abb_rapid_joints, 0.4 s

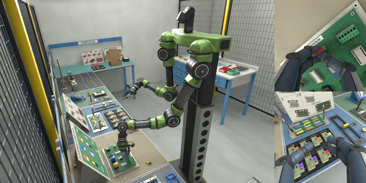R joints 55 -14 119 64 -95 39, 438 -429 1073, 80 -18 -57, -23 -97 0, 30, tips 0 -24 145, 12 23 146, -12 23 146. L joints -12 17 73 -26 -84 -113, 553 143 904, -20 -15 -97, 54 81 -24, 0, tips 0 2 140, 12 -8 147, -12 -2 144. Torso joints 780. Base. Camera 701 1094 1866, -23 -87 -43, -96 28 -5
T_ROB_R: MoveAbsJ [55.1,-13.9,119.0,64.3,-94.6,38.8], vmax, fine, tool0;
T_ROB_R: g_MoveTo 29.6;
T_ROB_R: Set_thumb [0.0,-24.0,145.5];
T_ROB_R: Set_index [11.5,22.7,146.3];
T_ROB_R: Set_middle [-11.5,22.7,146.3];
T_ROB_L: MoveAbsJ [-11.9,17.1,72.9,-25.8,-83.5,-112.6], vmax, fine, tool0;
T_ROB_L: g_MoveTo 0.0;
T_ROB_L: Set_thumb [0.0,1.8,140.0];
T_ROB_L: Set_index [11.5,-7.6,146.9];
T_ROB_L: Set_middle [-11.5,-2.0,143.6];
Set_torso [780.0];
Set_base [0.0,0.0,0.0];

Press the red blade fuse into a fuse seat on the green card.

T_ROB_R: MoveAbsJ [55.4,-14.0,119.2,64.4,-94.9,38.7], vmax, fine, tool0;
T_ROB_R: g_MoveTo 30.0;
T_ROB_R: Set_thumb [0.0,-23.8,145.8];
T_ROB_R: Set_index [11.5,22.8,147.0];
T_ROB_R: Set_middle [-11.5,22.8,147.0];
T_ROB_L: MoveAbsJ [-14.7,14.4,78.1,-31.2,-83.2,-112.5], vmax, fine, tool0;
T_ROB_L: Set_thumb [0.0,5.8,140.0];
T_ROB_L: Set_index [11.5,-10.7,146.0];
T_ROB_L: Set_middle [-11.5,-5.1,143.8];
Set_base [0.0,-0.1,0.0];
